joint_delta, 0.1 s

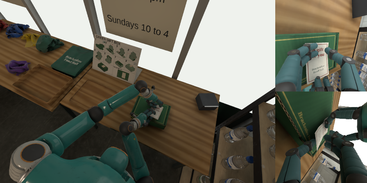R joints 29 -9 -36 104 -48 -95 37, 490 -46 110, 78 -35 -52, 57 5 82, 20, tips 0 -21 145, 12 15 146, -12 16 147. L joints 64 11 -25 66 52 -83 133, 577 -53 99, 17 -49 -86, 1 -87 50, 17, tips 0 18 146, 12 -17 147, -12 -15 146. Torso joints 484. Base. Camera 128 -106 904, 51 23 -83, 44 -90 2

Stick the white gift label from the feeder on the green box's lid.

R487500487523491485492497t500503499i500500500m500500500 L499499497491496505494512t500500500i500500500m500477505 B500500500
